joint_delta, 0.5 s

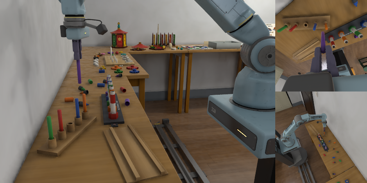R joints 17 41 18 74 -35 78 -5, 658 -75 240, 1 0 -100, -26 -97 0, 10. Torso joints 493. Base. Camera 589 703 361, -15 -94 -30, -99 16 0

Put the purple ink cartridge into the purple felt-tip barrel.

R614466458546544477492490 B500500500
